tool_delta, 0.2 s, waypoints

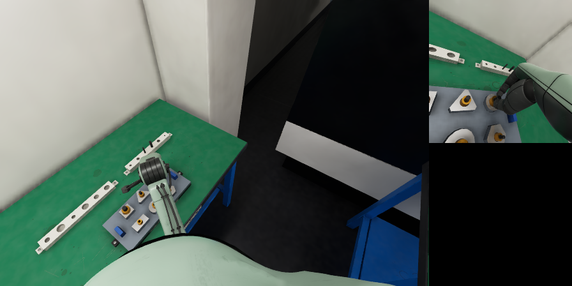R -254 735 419, -1 100 3, -42 -3 91, 0, tips 19 43 149, 21 71 151, 8 53 81, -13 50 72. Base. Camera 819, 0 77 63, 100 0 0

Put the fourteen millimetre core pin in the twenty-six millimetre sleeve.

R500500503500500500499t501506499i501494498m500500501r500500500 B500500500
